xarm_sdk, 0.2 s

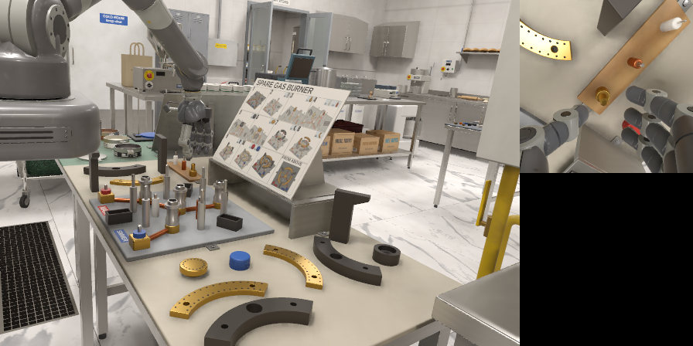R 542 521 99, 9 8 -99, 72 69 12, 45, tips 0 -35 176, 30 32 178, 0 33 178, -30 32 178. Base. Camera 66 -740 405, 49 83 -27, 87 -49 8
arm.set_servo_cartesian([542.2, 520.9, 99.4, 173.2, 0.2, 133.6])
arm.set_gripper_position(249)
arm.move_thumb(0.0, -34.6, 175.7)
arm.move_index(30.3, 32.3, 177.8)
arm.move_middle(0.0, 33.2, 178.5)
arm.move_ring(-30.3, 32.3, 177.9)
base.move(0.0, 0.0, 0.0)

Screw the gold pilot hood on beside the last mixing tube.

arm.set_servo_cartesian([542.3, 521.2, 98.9, 172.9, 0.1, 133.5])
arm.set_gripper_position(248)
arm.move_thumb(0.0, -35.3, 176.0)
arm.move_index(30.3, 32.5, 177.7)
arm.move_middle(0.0, 32.9, 178.4)
arm.move_ring(-30.3, 32.1, 177.9)
